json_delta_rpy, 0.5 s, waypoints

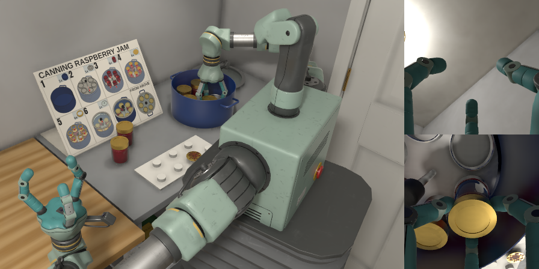R 453 -445 97, -4 3 -100, -75 66 5, 52, tips 0 -32 146, 29 17 146, -31 18 146. L 301 390 394, 0 0 100, 11 -99 0, 72, tips 0 43 147, 38 -22 147, -39 -22 147. Base. Camera -213 763 926, 40 -71 -58, -85 -53 6

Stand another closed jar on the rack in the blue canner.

{"right": {"position": {"x": -0.7, "y": 0.3, "z": -10.1}, "grip": 0.27, "thumb": {"thumb_x": 0.0, "thumb_y": 1.5, "thumb_z": -0.5}, "index": {"index_x": -2.5, "index_y": -1.5, "index_z": -0.5}, "middle": {"middle_x": 2.5, "middle_y": -2.0, "middle_z": -0.5}}, "left": {"position": {"x": 0.1, "y": 0.1, "z": -0.1}, "rotation": {"roll": -0.1, "pitch": 0.0, "yaw": 0.0}, "grip": 0.51, "thumb": {"thumb_x": 0.0, "thumb_y": -0.6, "thumb_z": 0.0}, "index": {"index_x": 0.0, "index_y": 0.1, "index_z": 0.1}, "middle": {"middle_x": 0.6, "middle_y": -0.4, "middle_z": 0.0}}, "base": {"forward": 0.1, "left": 0.1, "turn_left": 0.0}}
